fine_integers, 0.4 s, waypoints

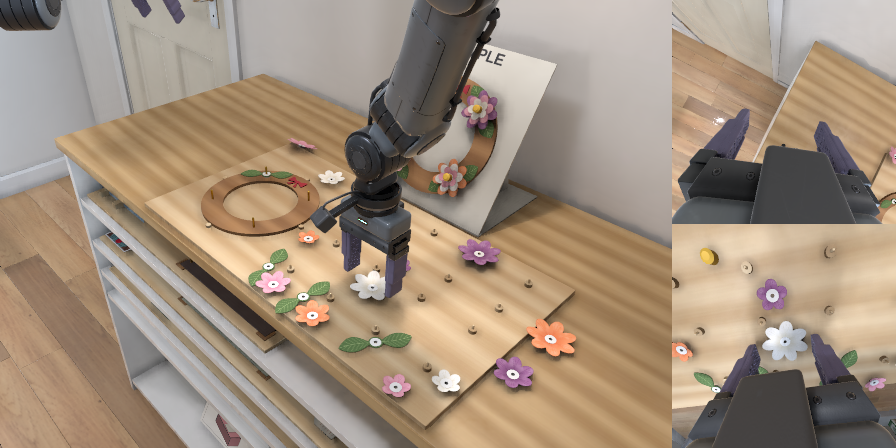R 94 -390 40, 0 0 -100, -27 -96 0, 74. L 508 380 222, 45 0 -89, 0 -100 0, 94. Base. Camera -539 -684 612, 72 40 -57, 49 -87 0
9397,-38959,4006,-31104,4345,-6,7423,50765,38009,22215,30552,14,7300,9400,0,0,0

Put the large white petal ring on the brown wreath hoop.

9483,-38958,2586,-31098,4363,-13,7423,50746,38025,22199,30557,11,7301,9400,-3,-2,-1
